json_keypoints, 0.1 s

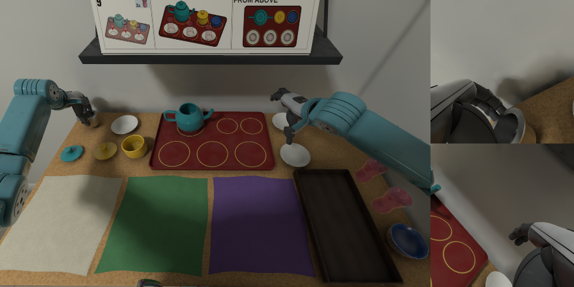R 572 -203 112, 25 5 -97, 95 17 26, 96, tips 15 -31 112, 21 124 112, 4 125 113. L 660 474 46, 5 2 -100, -94 -34 -5, 55, tips 15 -12 124, 21 -83 125, 4 -83 125. Base. Head 0 52. Camera 153 0 531, 61 0 -79, 0 -100 0
{"right": {"points": [542.1, -208.7, 228.0, 517.1, -212.6, 97.1, 627.6, -193.3, 126.8], "thumb": [15.4, -31.1, 111.5], "index": [21.2, 123.7, 112.2], "middle": [4.5, 124.7, 113.3]}, "left": {"points": [654.1, 471.6, 165.5, 624.2, 461.1, 43.7, 695.1, 486.5, 47.5], "thumb": [14.8, -12.2, 124.4], "index": [20.9, -82.7, 125.2], "middle": [3.9, -82.5, 125.1]}, "base": [0.0, 0.0, 0.000], "head": [0.001, 0.909]}

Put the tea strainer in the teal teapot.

{"right": {"points": [542.0, -208.7, 228.0, 517.0, -212.5, 97.2, 627.5, -193.3, 126.9], "thumb": [15.3, -31.1, 111.5], "index": [21.2, 124.4, 111.7], "middle": [4.5, 124.8, 113.2]}, "left": {"points": [647.1, 469.2, 180.5, 629.3, 462.5, 58.2, 686.0, 482.8, 63.8], "thumb": [15.4, -24.3, 123.4], "index": [20.3, -71.6, 124.2], "middle": [4.2, -78.0, 124.4]}, "base": [-0.1, 0.0, 0.000]}
